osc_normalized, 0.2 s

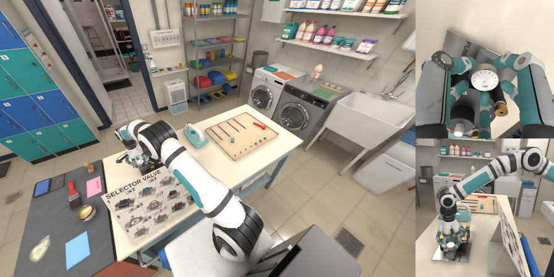R 714 200 98, 0 1 -100, 89 -45 0, 56, tips 0 -36 146, 34 -11 146, 21 29 147, -21 29 147, -34 -11 146. Base. Head -33 44. Camera 12 143 856, 59 -39 -70, -55 -83 0

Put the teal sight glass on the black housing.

[-0.011, -0.025, 0.140, -0.001, 0.001, 0.007, 0.44, 0.000, 0.021, 0.000, -0.021, 0.007, 0.000, -0.005, -0.009, 0.000, 0.005, -0.011, 0.000, 0.009, 0.002, 0.000, 0.000, 0.000, 0.000, 0.000, 0.000]
